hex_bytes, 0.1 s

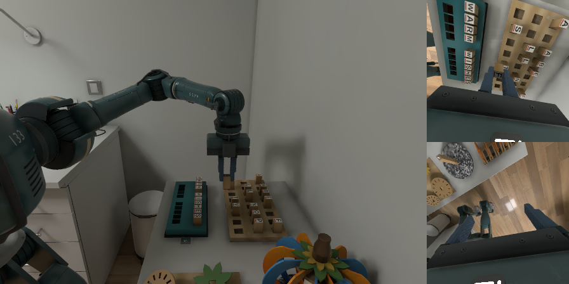R -208 142 -50, 0 100 0, -22 0 -97, 110. L 42 337 599, 1 100 -1, 100 -1 3, 19. Base. Camera 432, 0 36 93, 100 -1 0

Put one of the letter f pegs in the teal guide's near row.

80080080080080080000089371D7FD800800800E8D800800800
